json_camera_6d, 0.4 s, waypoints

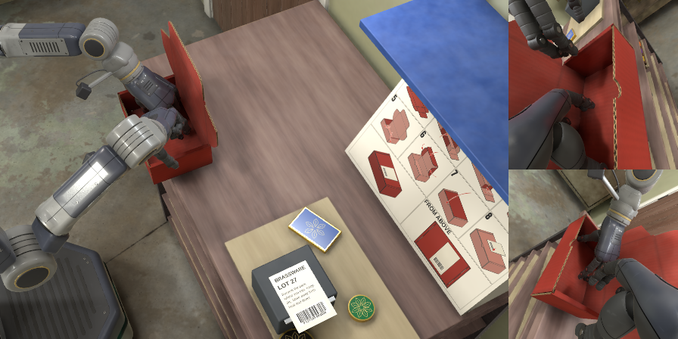R -170 -43 1233, 33 43 84, -24 -82 52, 60, tips 15 10 124, 24 85 126, 6 84 125, -10 40 66, -21 39 59. L -205 -110 1381, 14 43 89, -79 -49 36, 96, tips 15 11 122, 23 -101 126, 6 -106 125, -10 -40 66, -22 -39 59. Base. Camera 1878, 0 -54 -84
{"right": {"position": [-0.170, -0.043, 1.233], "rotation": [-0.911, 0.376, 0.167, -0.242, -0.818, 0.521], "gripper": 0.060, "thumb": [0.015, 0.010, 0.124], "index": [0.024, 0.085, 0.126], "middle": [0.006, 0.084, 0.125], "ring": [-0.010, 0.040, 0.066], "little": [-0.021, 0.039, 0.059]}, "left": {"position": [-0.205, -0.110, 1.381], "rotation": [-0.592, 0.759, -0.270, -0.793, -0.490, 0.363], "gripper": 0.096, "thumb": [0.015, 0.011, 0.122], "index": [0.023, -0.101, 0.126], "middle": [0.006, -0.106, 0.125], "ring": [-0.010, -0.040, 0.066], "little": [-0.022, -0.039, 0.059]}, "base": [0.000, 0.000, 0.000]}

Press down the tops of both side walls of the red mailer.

{"right": {"position": [-0.168, -0.043, 1.235], "rotation": [-0.912, 0.376, 0.166, -0.242, -0.818, 0.522], "gripper": 0.060, "thumb": [0.015, 0.010, 0.124], "index": [0.023, 0.084, 0.125], "middle": [0.006, 0.084, 0.125], "ring": [-0.010, 0.040, 0.066], "little": [-0.021, 0.039, 0.059]}, "left": {"position": [-0.207, -0.130, 1.343], "rotation": [-0.619, 0.741, -0.261, -0.777, -0.529, 0.341], "gripper": 0.093, "thumb": [0.016, 0.009, 0.123], "index": [0.024, -0.094, 0.127], "middle": [0.006, -0.106, 0.125], "ring": [-0.010, -0.040, 0.066], "little": [-0.021, -0.039, 0.058]}, "base": [0.000, 0.000, 0.000]}
